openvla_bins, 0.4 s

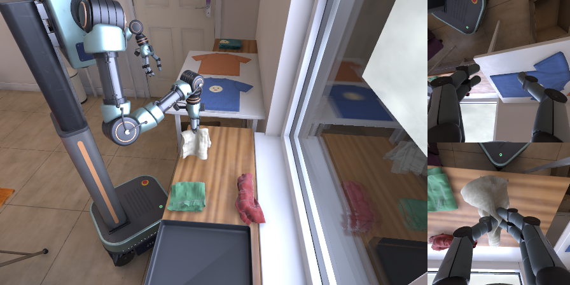R -84 -58 1075, -1 74 67, -3 -67 74, 0, tips 0 -9 145, 12 4 146, -12 4 147. L -328 -403 1368, 32 84 45, 41 -55 73, 65, tips 0 42 145, 12 -40 146, -12 -40 146. Base. Camera 846, 1 -75 -66

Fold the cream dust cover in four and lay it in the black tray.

128 124 124 128 128 128 0 128 128 128 128 128 128 128 128 128 128 128 128 128 128 128 131 128 128 128 128 128 128 128 128 128 128 128 128
